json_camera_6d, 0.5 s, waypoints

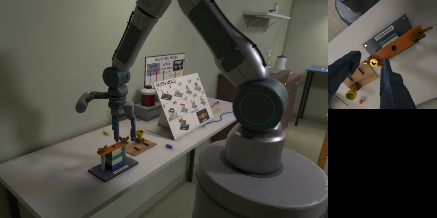R -177 114 968, -3 94 35, -100 -2 -3, 48. Base. Camera 542, 5 -94 -33
{"arm": {"position": [-0.177, 0.114, 0.968], "rotation": [0.021, 0.347, -0.938, -0.999, -0.023, -0.031], "gripper": 0.048}, "base": [0.000, 0.000, 0.000]}

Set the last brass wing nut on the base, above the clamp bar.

{"arm": {"position": [-0.180, 0.096, 0.974], "rotation": [0.025, 0.326, -0.945, -0.999, -0.036, -0.038], "gripper": 0.048}, "base": [0.000, 0.000, 0.001]}
